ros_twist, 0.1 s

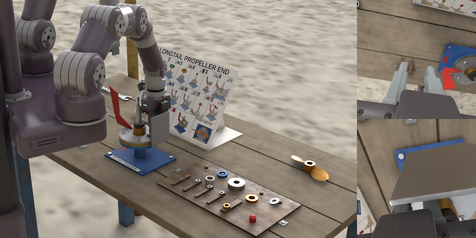R 425 120 103, 0 0 -100, -96 -28 0, 22. L 401 414 307, 0 0 -100, 26 -96 0, 30. Base. Camera -368 -1420 945, 45 79 -42, 87 -50 0

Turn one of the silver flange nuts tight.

right_twist: {linear: {x: 0.000, y: 0.000, z: 0.000}, angular: {x: 0.00, y: 0.00, z: 1.75}}
right_gripper: {position: 0.022}
left_twist: {linear: {x: 0.000, y: 0.000, z: 0.000}, angular: {x: 0.00, y: 0.00, z: 0.00}}
left_gripper: {position: 0.030}
cmd_vel: {linear: {x: 0.000, y: 0.000}, angular: {z: 0.00}}
